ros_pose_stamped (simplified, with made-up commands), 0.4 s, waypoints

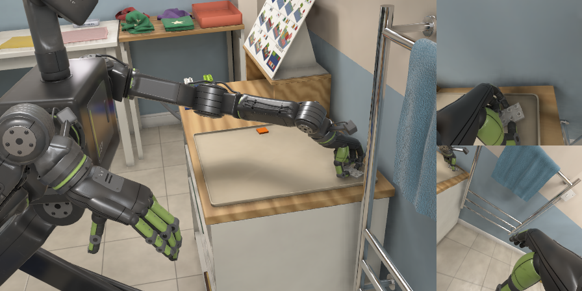R 241 -441 242, 0 0 -100, 100 0 0, 96, tips 15 -12 123, 21 106 124, 4 106 125, -13 107 122, -28 104 102. L 711 96 1, 16 -19 -97, -76 -65 0, 16, tips 17 -24 107, 17 -66 108, 6 -44 69, -10 -40 61, -21 -40 55. Base. Camera 391 -976 679, -3 88 -47, 100 0 -6
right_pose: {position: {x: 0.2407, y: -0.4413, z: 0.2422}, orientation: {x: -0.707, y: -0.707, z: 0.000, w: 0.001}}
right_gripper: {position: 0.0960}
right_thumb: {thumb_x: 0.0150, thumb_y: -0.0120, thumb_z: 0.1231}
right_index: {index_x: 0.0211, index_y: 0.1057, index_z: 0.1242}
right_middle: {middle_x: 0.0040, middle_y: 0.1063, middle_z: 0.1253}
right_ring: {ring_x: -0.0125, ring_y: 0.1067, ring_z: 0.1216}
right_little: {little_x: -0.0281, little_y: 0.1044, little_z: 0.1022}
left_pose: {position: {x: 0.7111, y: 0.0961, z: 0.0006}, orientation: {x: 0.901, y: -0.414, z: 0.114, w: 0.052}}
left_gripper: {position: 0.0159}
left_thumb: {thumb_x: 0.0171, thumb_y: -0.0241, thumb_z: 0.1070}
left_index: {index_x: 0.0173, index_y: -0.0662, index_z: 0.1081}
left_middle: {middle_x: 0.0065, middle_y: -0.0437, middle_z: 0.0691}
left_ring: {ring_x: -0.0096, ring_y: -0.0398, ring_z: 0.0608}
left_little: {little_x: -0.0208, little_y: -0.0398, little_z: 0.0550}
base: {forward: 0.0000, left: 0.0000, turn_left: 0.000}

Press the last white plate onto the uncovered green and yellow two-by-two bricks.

right_pose: {position: {x: 0.2414, y: -0.4411, z: 0.2423}, orientation: {x: -0.707, y: -0.707, z: 0.001, w: 0.000}}
left_pose: {position: {x: 0.7111, y: 0.0961, z: 0.0256}, orientation: {x: 0.900, y: -0.418, z: 0.112, w: 0.052}}
left_gripper: {position: 0.0015}
left_thumb: {thumb_x: 0.0170, thumb_y: -0.0273, thumb_z: 0.1051}
left_index: {index_x: 0.0183, index_y: -0.0613, index_z: 0.1062}
left_middle: {middle_x: 0.0065, middle_y: -0.0438, middle_z: 0.0642}
left_ring: {ring_x: -0.0095, ring_y: -0.0407, ring_z: 0.0571}
left_little: {little_x: -0.0211, little_y: -0.0407, little_z: 0.0516}
base: {forward: 0.0001, left: -0.0001, turn_left: 0.000}
